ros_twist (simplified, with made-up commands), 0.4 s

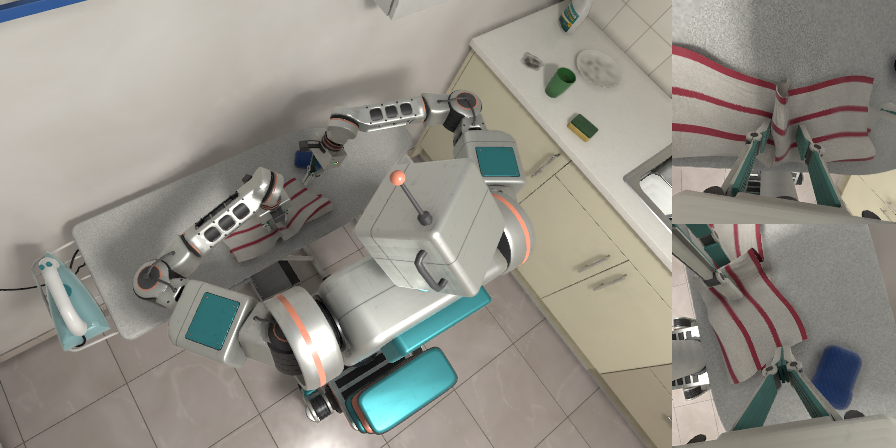R 502 -29 925, -1 31 -95, 100 2 0, 0. L 428 123 905, 2 -16 -99, 6 -98 16, 43. Camera -42 426 2141, 28 -34 -90, -50 -85 17

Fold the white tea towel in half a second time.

right_twist: {linear: {x: 0.037, y: 0.040, z: -0.015}, angular: {x: 0.00, y: 0.00, z: 0.00}}
right_gripper: {position: 0.000}
left_twist: {linear: {x: 0.000, y: 0.000, z: 0.000}, angular: {x: 0.00, y: 0.00, z: 0.00}}
left_gripper: {position: 0.043}
